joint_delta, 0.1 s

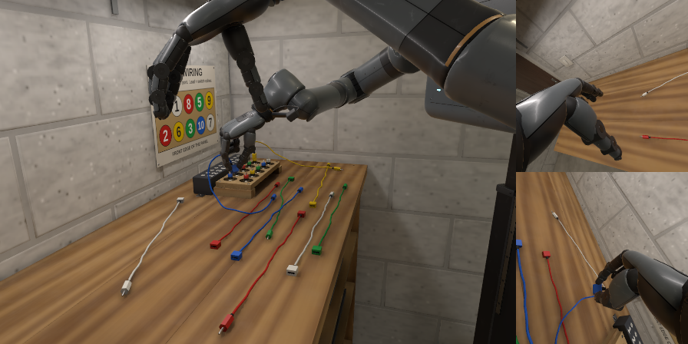R joints 10 69 -32 130 21 -64 50, 532 -264 1006, 14 -16 -98, 98 15 12, 3, tips 14 33 123, 25 60 125, 6 45 63, -14 43 57. L joints 48 46 -28 119 43 -102 53, 587 152 1189, 0 0 -100, -100 0 0, 96, tips 17 13 122, 29 -106 123, 6 -107 125, -18 -107 121. Torso joints 744. Base. Camera 601 607 1226, -14 -95 -27, -99 15 -2

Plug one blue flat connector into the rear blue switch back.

R367610563520430635446497t504510497i499491497m500500500r500500500 L501500500500500499500500 B500500500
